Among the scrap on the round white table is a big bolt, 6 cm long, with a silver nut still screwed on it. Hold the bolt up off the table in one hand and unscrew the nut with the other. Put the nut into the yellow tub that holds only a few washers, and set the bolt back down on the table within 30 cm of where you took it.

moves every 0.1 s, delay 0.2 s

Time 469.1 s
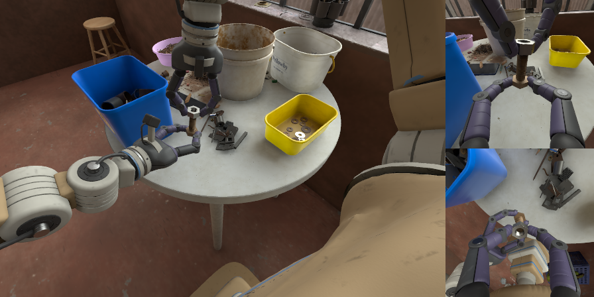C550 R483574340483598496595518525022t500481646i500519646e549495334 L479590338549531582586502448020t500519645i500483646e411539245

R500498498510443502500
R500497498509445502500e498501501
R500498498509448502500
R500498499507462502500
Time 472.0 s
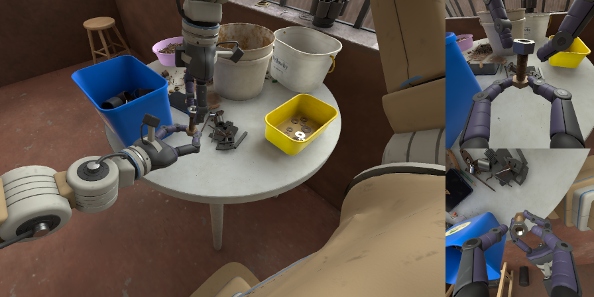C550 R483574340483598497526501403041t500471646i500528647e549500337 L479590338549531582586502448020t500519645i500483645e411539245

R500499499490558498500e498499499
R500498498491553499500
R500498498492546499500
R500499499494533499500e497500500
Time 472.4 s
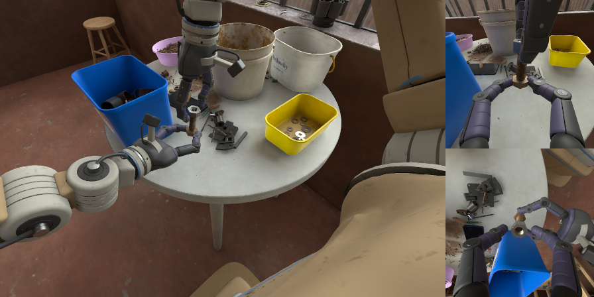C550 R483574340483598497447488416041t500471646i500528647e549499336 L479590338549531581586502448020t500519645i500483645e411539245

R500499499496522499500
R500498498498511500500e498496497
hold
hold
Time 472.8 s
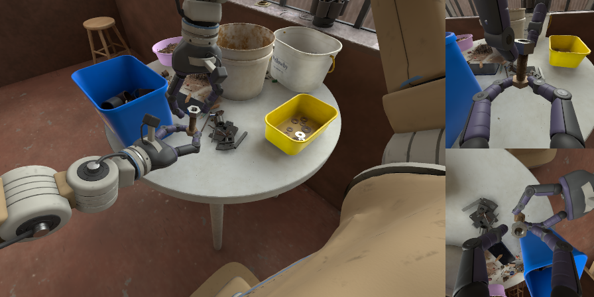C550 R483574340483598497413483454041t500471646i500528647e549499337 L479590338549531582586502448020t500519645i500483645e411539245

hold
Rt500506500i500494500
Rt500512500i500487500
Rt500512500
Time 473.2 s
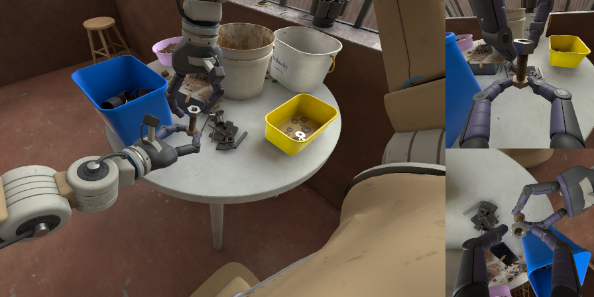C550 R483574340483598497411483457041t500471646i500528647e549499336 L479590338549531582586502448020t500519645i500483645e411539245

Rt500504499i500493498
Rt500507497i500488495
Rt500512495i500480492
R500499499501499500500t500514495
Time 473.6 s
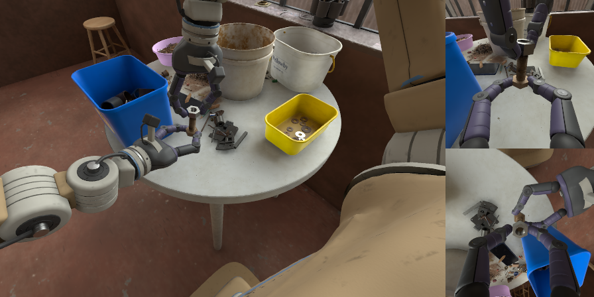C550 R483574340483598497411483457026t500479647i500521647e550499336 L479590338549531582586502448020t500519645i500483645e411539245

R500498499502492500500t500514495i500481493
R500498498503483500500
R500498498506469501500
R500498498508455501500
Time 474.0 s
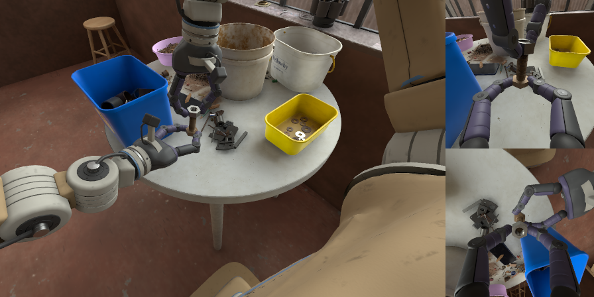C550 R483574340483598497415484450024t500479646i500519646e549499336 L479590338549531582586502448020t500519645i500483645e411539245

R500498499509447502500e499494496
R500498499510444502500
R501498498511443502500
R500498498511442502500
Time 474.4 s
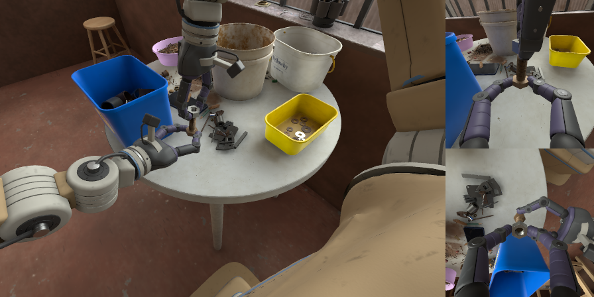C550 R483574340483598496462490408023t500479646i500519646e550497335 L479590338549531582586502448020t500519645i500483645e411539245

R500498499510442502500
R500498499510442502500
R501498499510443502500e498503502
R500498498511442502500
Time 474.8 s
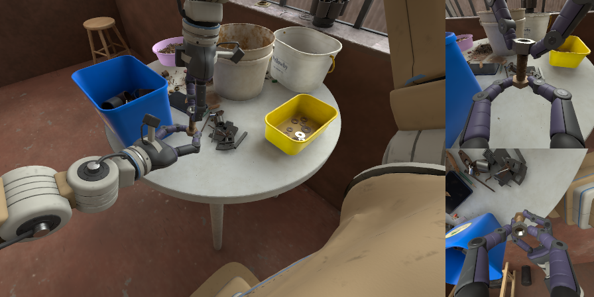C550 R483574340482598496542504409023t500479646i500519646e550495334 L479590338549531582586502448020t500519645i500483645e411539245

R500498499511443502500
R500498499511442502500e497502501
R500498499510443502500
R500498499510443502500e497502502
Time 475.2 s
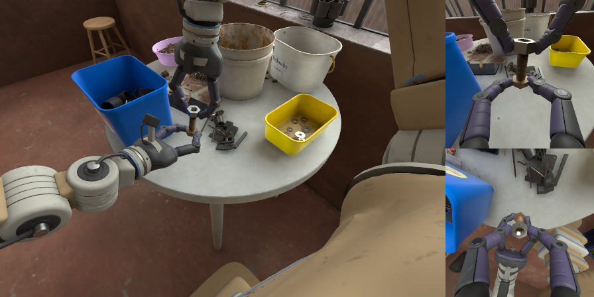C550 R483574340482598497594516471023t500479646i500519646e550495333 L479590338549531582586502448020t500520645i500483645e411539245

R500498498510443502500
R500498498510443502500
R500498499511441502500e497502501
R500498499510442502500
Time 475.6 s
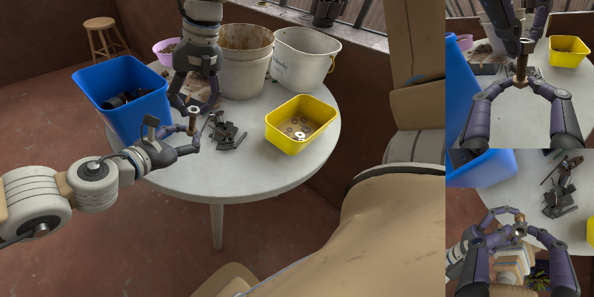C550 R483574340483598496585517550023t500479646i500519646e550495334 L479590338549531582586502448020t500520645i500483645e411539245

R500498499510444502500
R500498498509450502500
R500498498506468501500
R500498498502488500500
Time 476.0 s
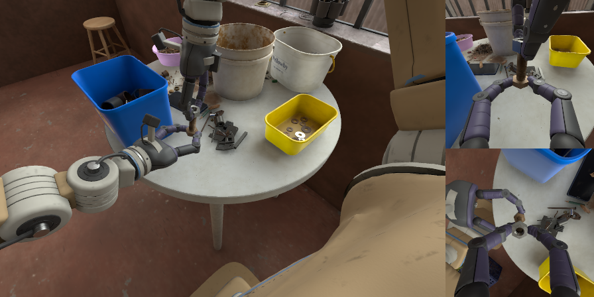C550 R483574340483598496521507598023t500479646i500519646e550495333 L479590338549531582586502448020t500520645i500483645e411539245

hold
hold
R500498499500501500500t500511496i500486495
R500498499500502500500t500504499i500495499
R500498498499508500500t500499500i500501500
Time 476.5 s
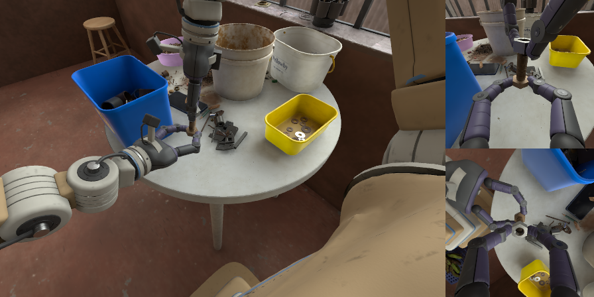C550 R483574340483598496502504600023t500479646i500519646e549494332 L479590338549531582586502448020t500520645i500483645e411539245

R500498498498515499500t500497500i500503500
R500499499495526499500t500495500i500505500
R500499499494537499500t500492500i500508500
R500499499492547498500t500494500i500506500
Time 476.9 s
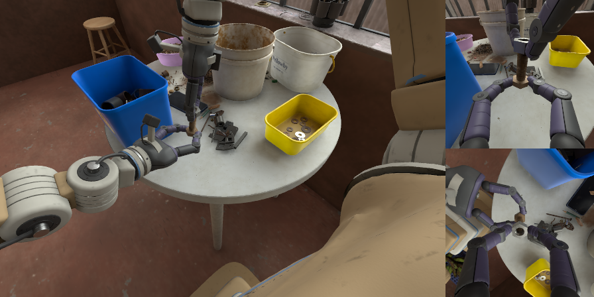C550 R483574340483599496513506599027t500478646i500522647e549494333 L479590338549531581586502448020t500520645i500483645e411539245

R500499498491553498500t500497500
R500498498490556498500
R501499498490557498500e498506504
R501499498490558498500
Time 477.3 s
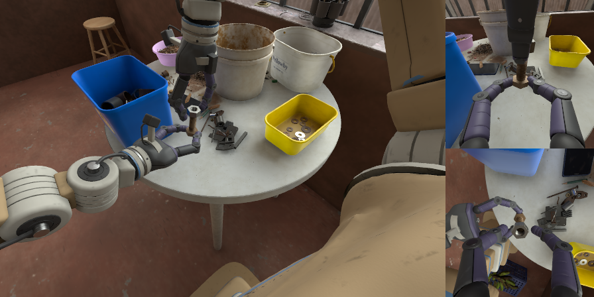C550 R483574340483598496569515571041t500471646i500528647e549497335 L479590338549531582586502448020t500520645i500483645e411539245

R500499498490557498500
R500498498490557498500
R500498499490559497500e497500500
R500499498490557497500
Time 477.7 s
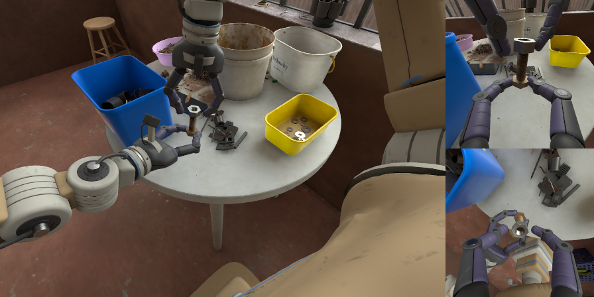C550 R483574340483598496598517497041t500471646i500528647e550499337 L479590338549531582586502448020t500520645i500483645e411539245

R500498498490556498500e497501501
R500499498490558498500e499500500 Li500531484
R500499499490558498500
R500499498490557498500e498501500
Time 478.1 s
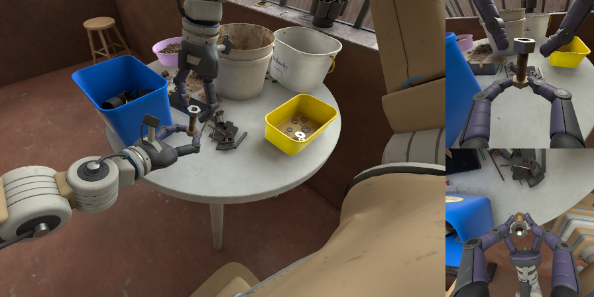C550 R483574340483598496564508424041t500471646i500528647e550500337 L479590338549531582586502448020t500520645i500483645e411539245

R500499499490558498500e498498498
R500498498490557498500
R500498498490556498500e498502502
R501499499491551498500e498498499
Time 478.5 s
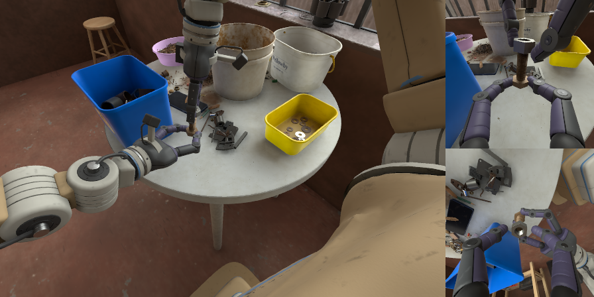C550 R483574340482598496487494401041t500471646i500528647e550499337 L479590338549531581586502448020t500520645i500483645e411539245

R500499498492545498500
R500499498494532499500
R500498499496521500500
R501499499498511500500
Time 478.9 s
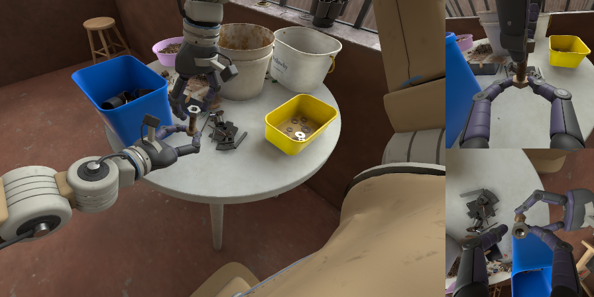C550 R483574340483598496424484437041t500471646i500528647e550499337 L479590338549531581586502448020t500520645i500483645e411539245

R500498498
hold
hold
Rt500506500i500494500
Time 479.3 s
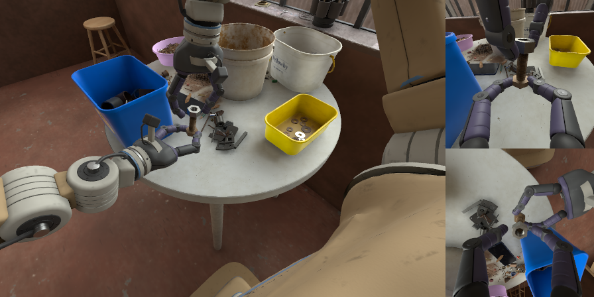C550 R483574340482598496413482453041t500471646i500528647e550500337 L479590338549531582586502448020t500520645i500483645e411539245

Rt500512500i500488500
Rt500512500i500488500
Rt500504499i500494498
Rt500507497i500488495
Rt500512495i500481492
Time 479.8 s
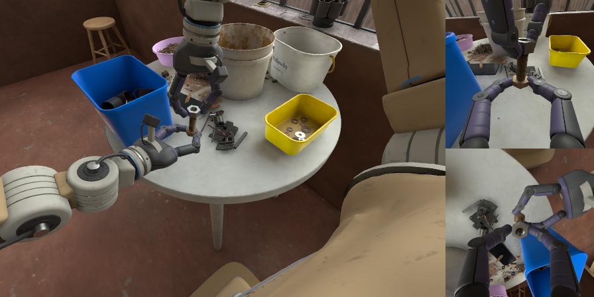C550 R483574340482598496413482453024t500480646i500521647e550500337 L479590338549531582586502448020t500519645i500483645e411539245

R500499499501499500500t500513495
R500498499502493500500t500513495
R500498498503484500500
R500498498505471501500
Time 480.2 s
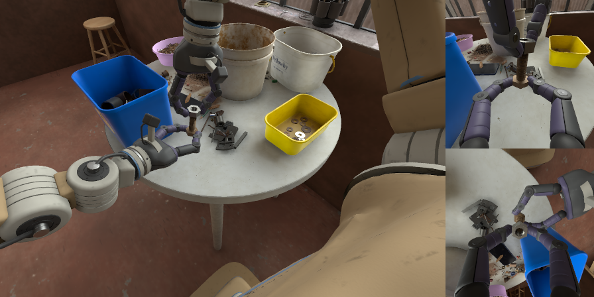C550 R483574340482598496414482453022t500480646i500519646e550500337 L479590338549531582586502448020t500520645i500483645e411539245

R500498498507459502500e499494496
R501498499509451502500
R500498499510446502500
R500498499511444502500
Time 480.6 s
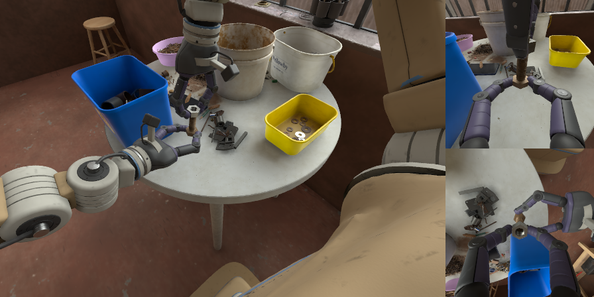C550 R483574340482598496438486423022t500481645i500519646e550499336 L479590338549531582586502448020t500520645i500483645e411539245

R500498499511442502500e499493495
R500498498511442502500
R500498498511443502500
R500498498511442503500e499501500
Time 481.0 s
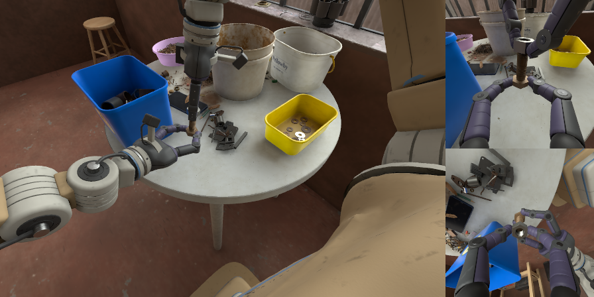C550 R483574340482598496513498401022t500481645i500519646e550496335 L479590338549531582586502448020t500520645i500483645e411539245

R500498499510443502500
R500498499510443502500e498503502
R500497499511444502500
R500498499510447502500
